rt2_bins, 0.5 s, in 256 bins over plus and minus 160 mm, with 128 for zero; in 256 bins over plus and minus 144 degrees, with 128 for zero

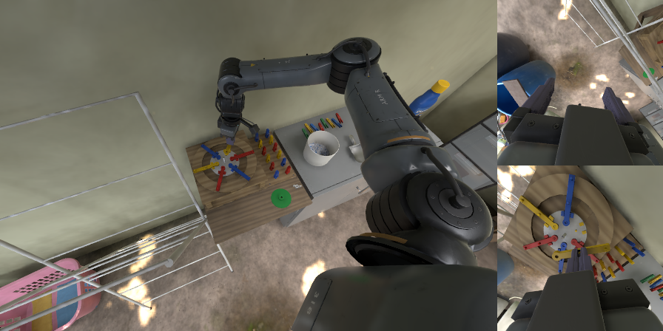R 513 -377 212, 9 4 -100, 32 -95 -1, 5. L 320 250 554, 0 0 -100, 0 -100 0, 94. Base. Head -55 62. Camera 197 -53 835, 27 -39 -88, -82 -58 0

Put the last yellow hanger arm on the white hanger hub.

0 157 110 77 128 128 134 255 128 128 128 128 128 128 0 128 128 128 128 128
